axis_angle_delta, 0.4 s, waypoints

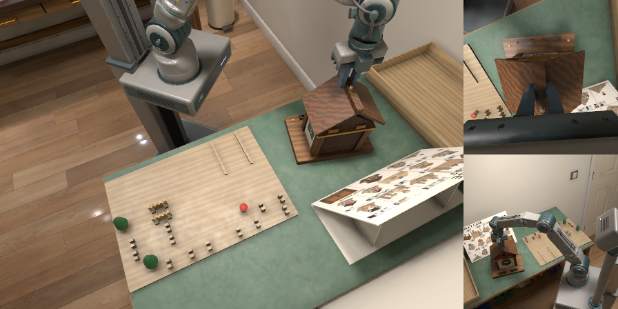R 622 -21 257, 1 1 -100, 85 52 1, 17. Base. Camera 583 -628 841, -24 43 -87, 92 39 -6

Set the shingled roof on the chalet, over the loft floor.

position: 0.0 0.0 -0.8; rotation: -0.82 0.06 -0.57 0.9; gripper: 0.0
base: 0.0 0.0 0.0
